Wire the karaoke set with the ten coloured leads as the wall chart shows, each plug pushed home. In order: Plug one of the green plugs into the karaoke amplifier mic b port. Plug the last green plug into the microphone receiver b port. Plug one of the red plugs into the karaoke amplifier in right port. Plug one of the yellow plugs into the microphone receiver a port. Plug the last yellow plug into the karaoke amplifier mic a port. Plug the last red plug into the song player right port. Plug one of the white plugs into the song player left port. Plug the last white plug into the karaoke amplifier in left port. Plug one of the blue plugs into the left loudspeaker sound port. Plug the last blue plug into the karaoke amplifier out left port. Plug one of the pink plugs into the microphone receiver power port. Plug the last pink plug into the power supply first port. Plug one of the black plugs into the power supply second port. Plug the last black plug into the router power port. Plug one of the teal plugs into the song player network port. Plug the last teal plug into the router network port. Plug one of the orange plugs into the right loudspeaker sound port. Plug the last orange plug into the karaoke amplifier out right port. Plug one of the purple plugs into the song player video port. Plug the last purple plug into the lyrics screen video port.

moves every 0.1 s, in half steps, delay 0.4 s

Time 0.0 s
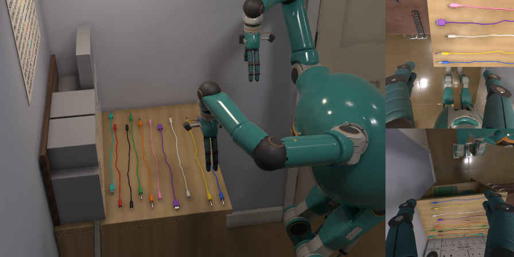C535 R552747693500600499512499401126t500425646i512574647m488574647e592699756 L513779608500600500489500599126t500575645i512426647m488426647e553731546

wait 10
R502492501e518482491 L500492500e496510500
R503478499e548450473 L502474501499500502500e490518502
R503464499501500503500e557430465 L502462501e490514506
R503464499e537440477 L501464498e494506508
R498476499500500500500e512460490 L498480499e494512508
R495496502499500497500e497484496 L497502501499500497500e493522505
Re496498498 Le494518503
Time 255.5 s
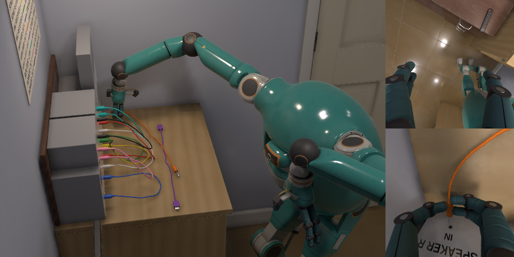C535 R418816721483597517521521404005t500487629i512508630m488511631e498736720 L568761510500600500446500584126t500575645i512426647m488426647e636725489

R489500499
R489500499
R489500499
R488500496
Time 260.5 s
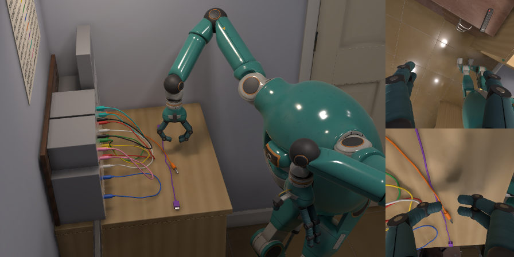C535 R483811664503599485599499514026t500478629i512521631m488521631e520715727 L568761510500600500446500584126t500575645i512426647m488426647e636725489

R499506477
hold
R500500500
hold
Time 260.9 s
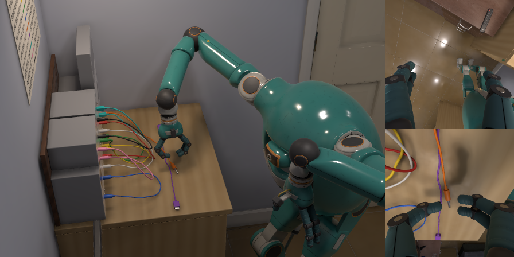C535 R482814646510599488593495535026t500478629i512521631m488521631e500730720 L568761510500600500446500584126t500575645i512426647m488426647e636725489

hold
R498512504504498502500
R496522507506494506500
R496532512510492507500
R498536512512492511500t500503500i500497500m500497500
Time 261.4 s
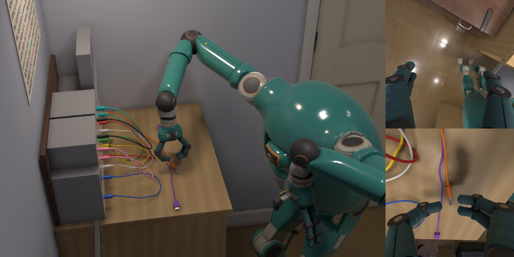C535 R482814644510599487593495537026t500478629i512521631m488521631e498733719 L568761510500600500446500584126t500575645i512426647m488426647e636725489

R498538508t500505499i500497499m500497499
R500536504504498502500t500502500i500497500m500498500
R499530502502500501500t500503499i500497499m500498499
R498520499t500498500i500500501m500500501
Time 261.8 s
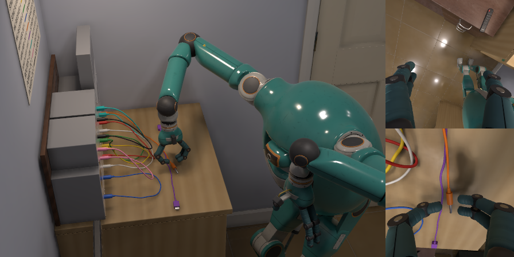C535 R481819646506600493591497541026t500478629i512521631m488521631e496735718 L568761510500600500446500584126t500575645i512426647m488426647e636725489

R496514498t500501500i500498499m500497499
R490512497t500503500i500496499m500495498
R483510493t500504500i500495499m500495498
R483508493499500497500t500499504i500499502m500498501
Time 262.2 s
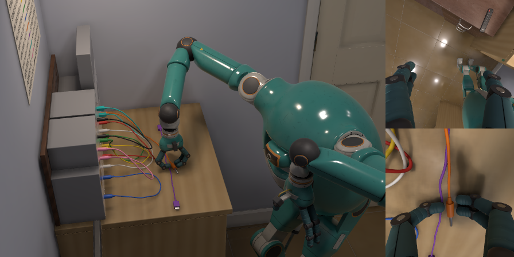C535 R480825646503600496591499542017t500483627i512517630m488518630e494739716 L568761510500600500446500584126t500575645i512426647m488426647e636725489

R492504498491500491500t500493505i500501503m500502502
R499500502484500487500t500502501i500496500m500495498
R501502503487502491500t500512495i500488495m500486493
Rt500519488i500483490m500480488
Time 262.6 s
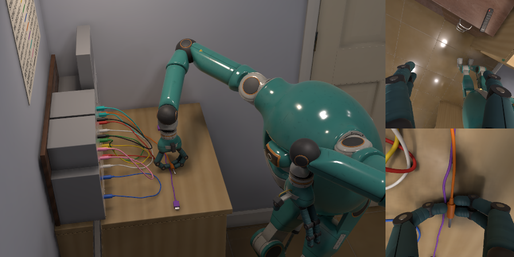C535 R479826646504600496591498542009t500488624i512514627m488515629e493741716 L568761510500600500446500584126t500575645i512426647m488426647e636725489

R502504501499500497500t500519488i500484491m500482490
R502506501t500519487m500482490
Rt500520487i500485492m500482491
hold
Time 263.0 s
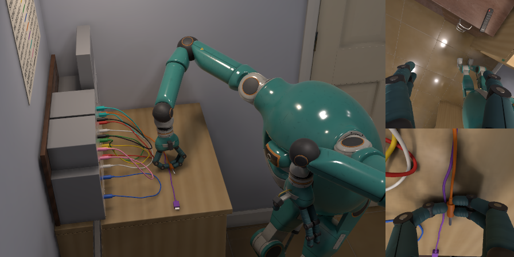C535 R478825645510599488591496542007t500488626i512511628m488513628e495739717 L568761510500600500446500584126t500575645i512426647m488426647e636725489

Ri500484491m500481490
hold
hold
R504488502
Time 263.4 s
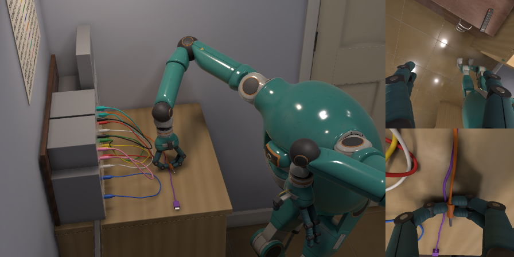C535 R478825645511599488591495542005t500489627i512510628m488513628e495739717 L568761510500600500446500584126t500575645i512426647m488426647e636725489

R506466506501504498500
R516442522499514497500t500521484i500483490m500480489
R525428543499526497500
R526420570501538498500
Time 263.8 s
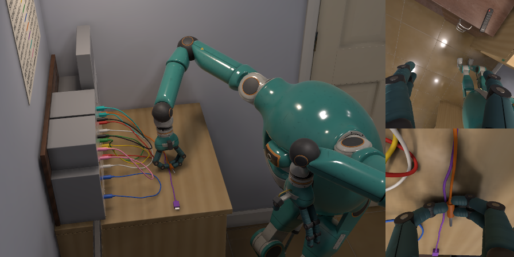C535 R479825645511599488591495542005t500489627i512510628m488512629e495739717 L568761510500600500446500584126t500575645i512426647m488426647e636725489

R520420590502548496500e613408539
R507430603501552494500e618424533
R489442610499554493500t500522483i500482489m500479488
R469456615500558496500
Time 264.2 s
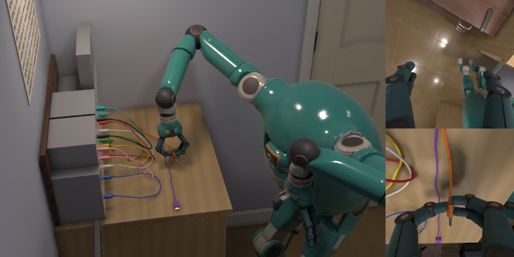C535 R483812652510599487595494529005t500489628i512510629m488512630e502729721 L568761510500600500446500584126t500575645i512426647m488426647e636725489

R453470615500560496500
R439486608499558493500
R427500599498558495500
R415514584500558496500
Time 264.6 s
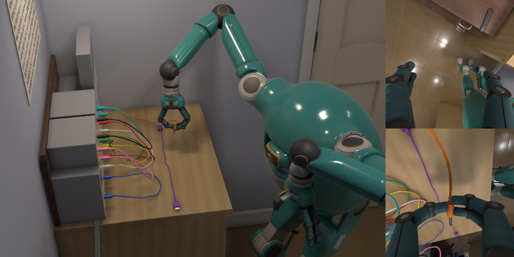C535 R482798674508598483599490490005t500489628i512510629m488512630e526712728 L568761510500600500446500584126t500575645i512426647m488426647e636725489

R406526570499560497500
R396538551497560496500
R392546533496556498500
R391554506496554498500
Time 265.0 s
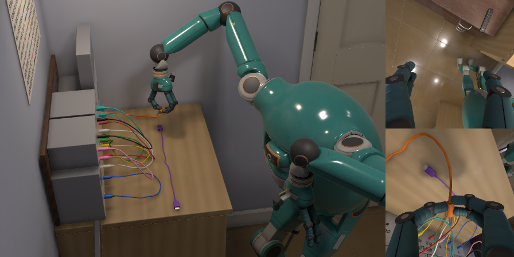C535 R468796696504598479584486448005t500489629i512510630m488512630e532709729 L568761510500600500446500584126t500575645i512426647m488426647e636725489

R396556483498552499500
R410552464497544501500
R429544455497534501500
R447532459497524501500
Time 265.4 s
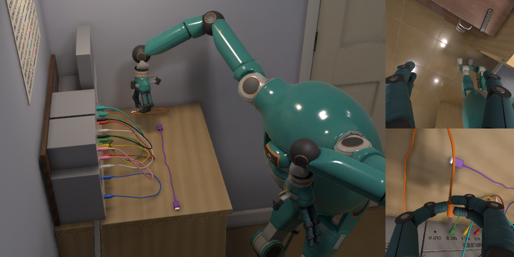C535 R445804706497597477554482418005t500489629i512510630m488512630e517718727 L568761510500600500446500584126t500575645i512426647m488426647e636725489

R465520468499516502500
R483510482
hold
hold
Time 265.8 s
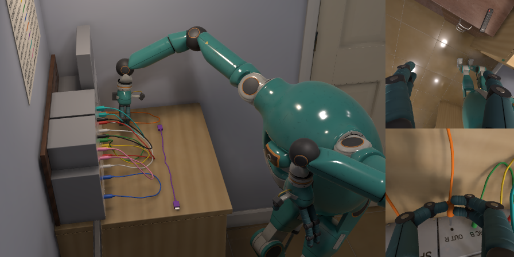C535 R427814698492597476526479406005t500489629i512510630m488512630e502731722 L568761510500600500446500584126t500575645i512426647m488426647e636725489

hold
hold
R498500499501502498500
R494498499500502496500
R489496499499502493500
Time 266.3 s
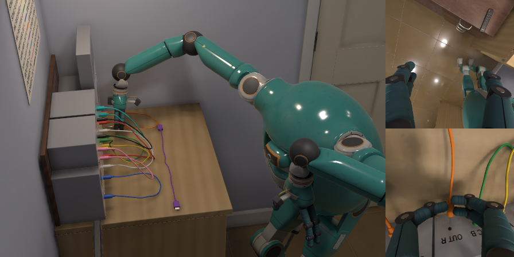C535 R424816695490597477522479405005t500489629i512510630m488512630e499735720 L568761510500600500446500584126t500575645i512426647m488426647e636725489

R489498499
R489500499502500496500
R489500499501500498500
R489500499
R489500499
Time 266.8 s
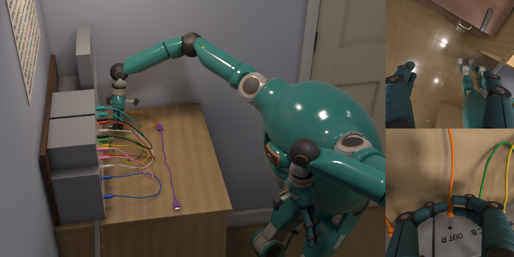C535 R422816695493597477520479404005t500489629i512510630m488512630e497736719 L568761510500600500446500584126t500575645i512426647m488426647e636725489

R488500498
R488500498
R490500497
R489500499
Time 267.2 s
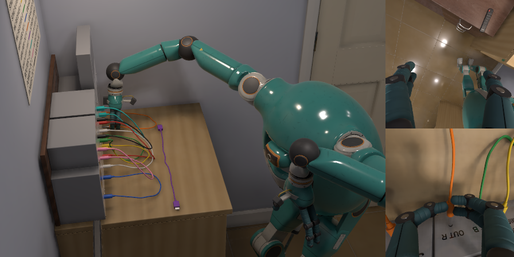C535 R420816695494597477519479404005t500489629i512510630m488512630e495739717 L568761510500600500446500584126t500575645i512426647m488426647e636725489

R489500499
R488500498
R486500497501502503500
R486500497
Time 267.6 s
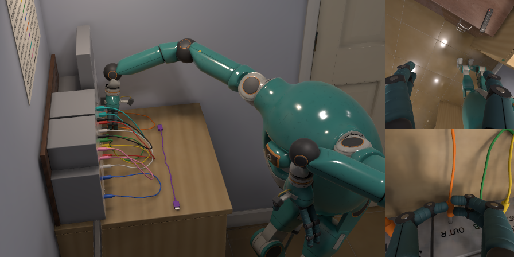C535 R418816694494597477520479404005t500489629i512510630m488512630e493741716 L568761510500600500446500584126t500575645i512426647m488426647e636725489

R486500497499500502500
R481500497
R480500496
R480500496
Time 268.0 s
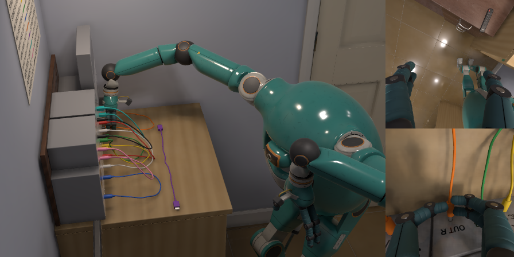C535 R416816694494597478519479404005t500489629i512510630m488512630e492742714 L568761510500600500446500584126t500575645i512426647m488426647e636725489

R480500496
R480502496
R482502495499502502500
hold
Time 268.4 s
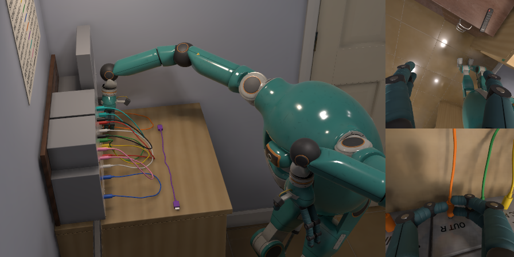C535 R414816694494597477520479404005t500489629i512509630m488512630e490743713 L568761510500600500446500584126t500575645i512426647m488426647e636725489

hold
R484502496
hold
hold
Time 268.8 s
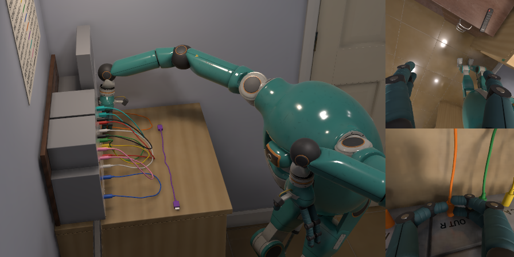C535 R412816694494597477520479404005t500489629i512510629m488512630e489745711 L568761510500600500446500584126t500575645i512426647m488426647e636725489

Rm500478487
R488502496t500516488i500488492m500484491
R492502498t500504497i500498498m500495497
R493502496t500494501i500507501m500504500
R495498497t500493501i500508501m500505500
R499482502t500493501i500508501m500505500
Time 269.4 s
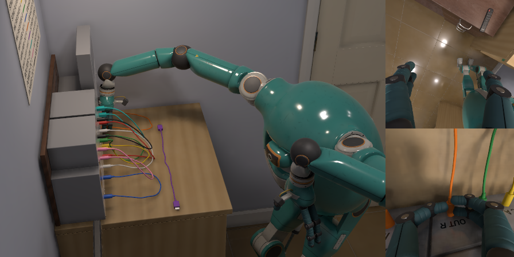C535 R412816694494597477520479404005t500489629i512510629m488512630e489745711 L568761510500600500446500584126t500575645i512426647m488426647e636725489

R513470514500504500500i500504501
R531474535502520501500t500499500i500501500m500501500
R551490554504538502500t500497500i500503500m500503500
R562498562505552503500t500494500i500506500m500506500
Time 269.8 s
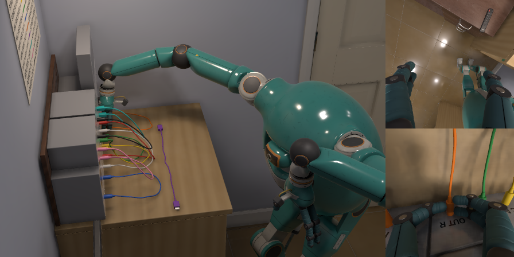C535 R412815693492597477520479404013t500485629i512514630m488515630e489744711 L568761510500600500446500584126t500575645i512426647m488426647e636725489

R566498560504558502500
R567492553504560500500
R568486543505560498500
R568480529505560498500e558448515
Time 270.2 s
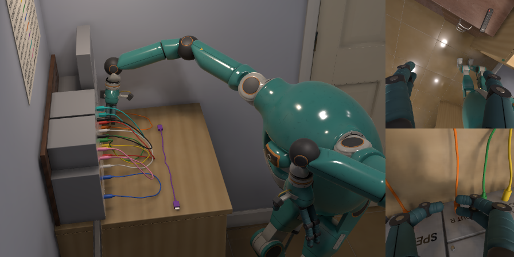C535 R418811700488597480505481402020t500481629i512518630m488518630e497736719 L568761510500600500446500584126t500575645i512426647m488426647e636725489

R571476515504560497500
R571476494504560497500
R571482477504560497500
R571496465503560495500
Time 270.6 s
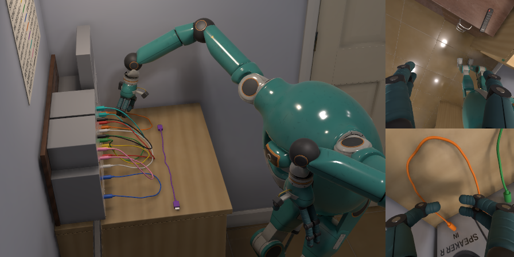C535 R432810712482598492462485409031t500475629i512524631m488523630e510722725 L568761510500600500446500584126t500575645i512426647m488426647e636725489

R571510460501560494500
R565526467500554496500
R558538476500546496500
R543540487500536496500
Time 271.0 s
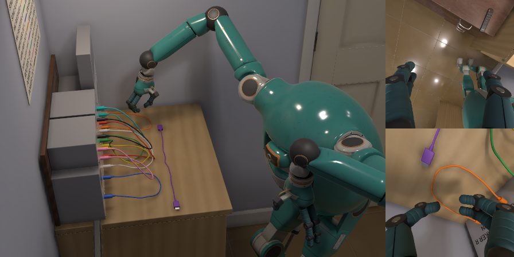C535 R448805712482598504426489434032t500475629i512524631m488524630e521711725 L568761510500600500446500584126t500575645i512426647m488426647e636725489

R527532496501524498500
R513518500501514498500
hold
hold
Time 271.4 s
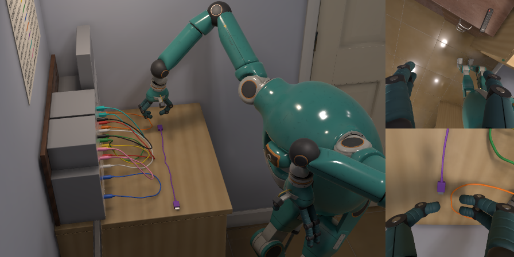C535 R463810706489599512406493468032t500475629i512524631m488524630e523706722 L568761510500600500446500584126t500575645i512426647m488426647e636725489

hold
hold
R498516499
R499532497500502500500
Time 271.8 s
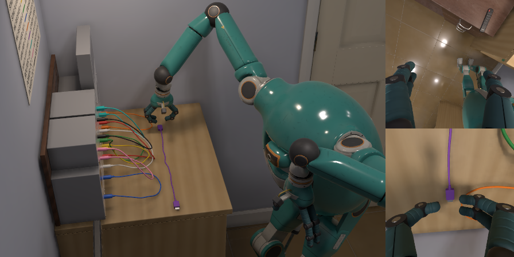C535 R466814706492599514402495479032t500475629i512524631m488524630e521707722 L568761510500600500446500584126t500575645i512426647m488426647e636725489

R499544497
R499544497t500505500i500496500m500496500
R500538500t500506500i500495500m500495500
R500526500i500495500
R500514500t500503500i500495500m500495500
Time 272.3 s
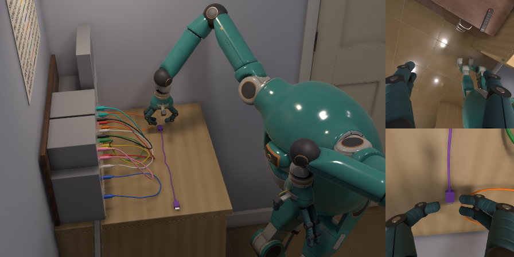C535 R466818705492599515402495480032t500475629i512524631m488524630e519709722 L568761510500600500446500584126t500575645i512426647m488426647e636725489

Ri500495500m500495500
Rt500502501
Rt500502501i500496501m500495500
Rt500498501i500496501m500501500
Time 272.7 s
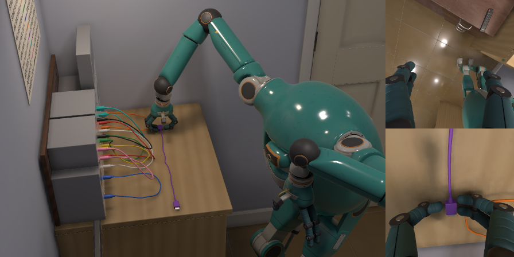C535 R466825705492599515402495480023t500480629i512520630m488520630e514713723 L568761510500600500446500584126t500575645i512426647m488426647e636725489

Ri500496501
R500506500500502500500i500496501
Rt500498501i500496501
Ri500496501
